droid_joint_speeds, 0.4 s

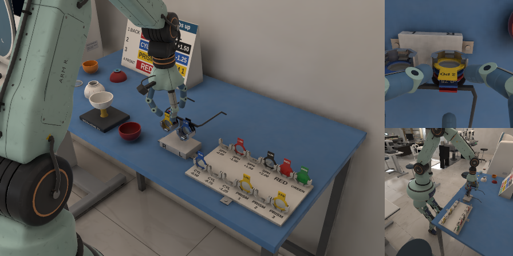R joints -6 21 104 -3 46 -43, 468 44 105, 2 -3 -100, 62 79 -1, 56, tips 0 -28 146, 23 13 146, -47 27 147. Torso joints 270. Base. Camera -292 -488 688, 70 42 -57, 50 -86 -2

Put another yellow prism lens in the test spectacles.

[0.00, -0.01, -0.01, 0.00, 0.02, 0.00, 0.62, 0.000, 0.002, 0.002, 0.000, 0.000, 0.000, 0.000, 0.000, 0.000, 0.000, 0.000, 0.000, 0.000]
